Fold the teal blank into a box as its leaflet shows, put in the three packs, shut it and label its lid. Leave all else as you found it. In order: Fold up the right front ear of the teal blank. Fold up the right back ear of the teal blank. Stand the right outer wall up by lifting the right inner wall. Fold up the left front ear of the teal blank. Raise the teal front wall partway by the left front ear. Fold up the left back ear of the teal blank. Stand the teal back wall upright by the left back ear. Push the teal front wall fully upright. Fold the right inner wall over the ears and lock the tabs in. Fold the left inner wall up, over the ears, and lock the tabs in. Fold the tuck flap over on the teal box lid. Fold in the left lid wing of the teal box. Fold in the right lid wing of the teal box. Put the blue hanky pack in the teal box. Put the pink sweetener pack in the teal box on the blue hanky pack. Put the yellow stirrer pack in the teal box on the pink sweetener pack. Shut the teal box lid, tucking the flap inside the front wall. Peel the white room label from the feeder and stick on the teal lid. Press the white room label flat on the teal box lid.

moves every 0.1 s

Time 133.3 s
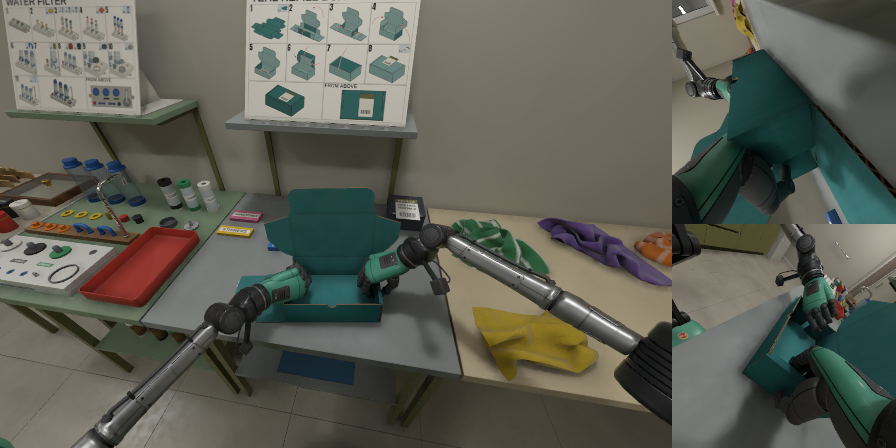C539 R523632341500600507400500499005t517538621i521558623m504559623r487562621l472565609e594572274 L471626355500535594400500500000t518464607i520450608m507455562r490457556l478458551e407598239 E504538

R499495501t501519493i499490497m501495499r500498500l500495500
R500495501t501519492i499489496m501494498r500498500l500496500
Rt501520492i500488496m500493498l500497500
Ri500487496m500492498r500498500l500497500
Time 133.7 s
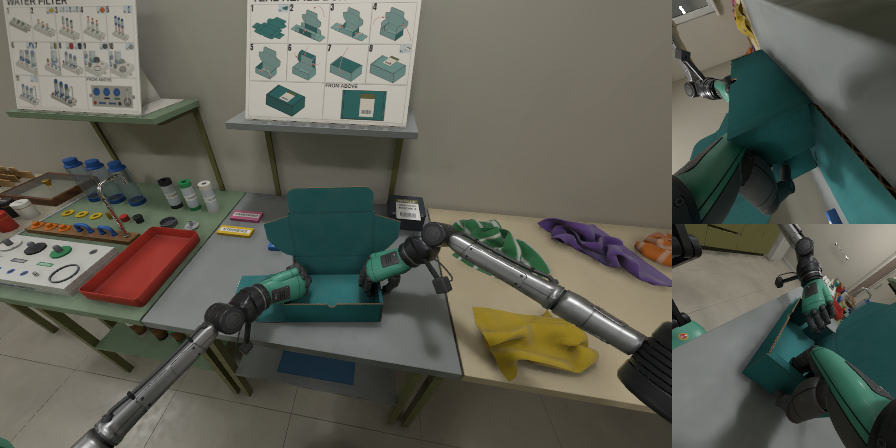C539 R524631341500600507400500499004t516539622i520558623m504558624r487560621l472560609e595572274 L471626355500535594400500500000t518464607i520450608m507455562r490457556l478458551e407598239 E504538

Rr501498500
Rt501522491i499486495m501491497r501498499l501497500
Rt501523490r500498499
Ri500486494m500490496l501497499
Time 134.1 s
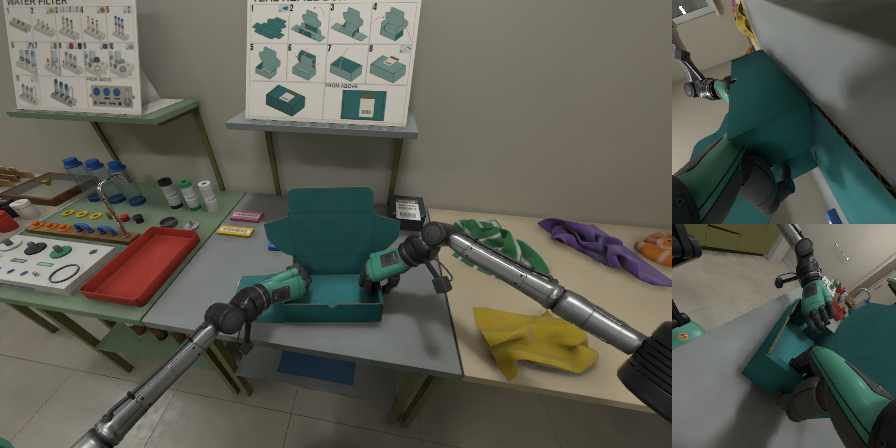C539 R524631341500600507400500499004t516539623i520557624m505557625r488558620l472558610e595572274 L471626355500535594400500500000t518464607i520450608m507455562r490457556l478458551e407598239 E504538

hold
R501500502
R501503501
R501506501
